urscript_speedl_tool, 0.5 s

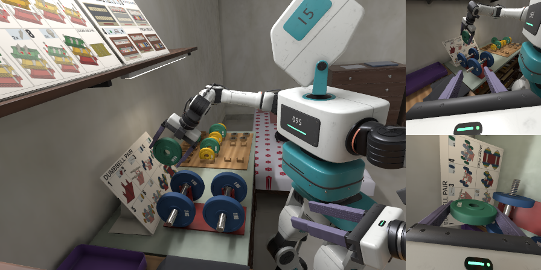R -193 428 831, -62 77 14, 75 64 -19, 119. L 201 410 428, -59 31 75, 78 0 62, 64. Base. Camera 695, -4 40 92, 99 10 0

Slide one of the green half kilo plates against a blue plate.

speedl(in_tool([-0.231, 0.056, -0.022, -0.24, 0.01, -0.02]), a=5) # right
rq_move(46) # right
speedl(in_tool([0.000, 0.000, 0.000, 0.00, 0.00, 0.00]), a=5) # left
rq_move(128) # left
set_base([0.000, 0.000, 0.000])
